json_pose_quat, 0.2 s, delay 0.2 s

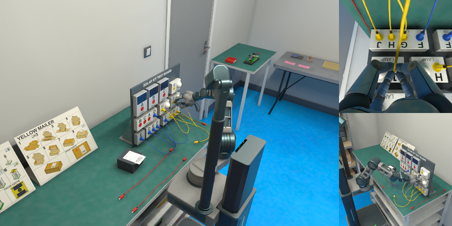R 526 -433 193, 83 3 -56, 38 72 58, 11, tips 0 -15 158, 11 0 157, 0 16 158, -16 0 158. Base. Camera -444 1044 1214, 49 -69 -53, -80 -60 4
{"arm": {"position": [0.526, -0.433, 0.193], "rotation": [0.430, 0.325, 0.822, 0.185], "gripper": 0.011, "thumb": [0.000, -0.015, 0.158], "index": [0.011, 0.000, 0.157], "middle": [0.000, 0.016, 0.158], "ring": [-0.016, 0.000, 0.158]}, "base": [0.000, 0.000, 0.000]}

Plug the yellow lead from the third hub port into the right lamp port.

{"arm": {"position": [0.537, -0.429, 0.191], "rotation": [0.431, 0.324, 0.821, 0.187], "gripper": 0.000, "thumb": [0.000, -0.011, 0.156], "index": [0.003, 0.000, 0.154], "middle": [0.000, 0.015, 0.158]}}
